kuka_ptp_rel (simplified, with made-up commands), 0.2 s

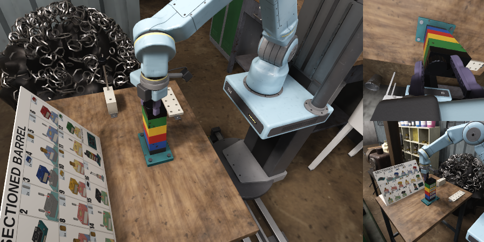R joints -29 34 -17 90 -6 66 -33, 582 170 228, 1 0 -100, 39 -92 0, 41. Torso joints 539. Base. Camera 707 621 667, -29 -63 -72, -93 35 7

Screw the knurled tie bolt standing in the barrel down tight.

PTP_REL {A1 4.33, A2 -1.45, A3 6.47, A4 1.62, A5 -4.52, A6 -1.09, A7 -19.78}
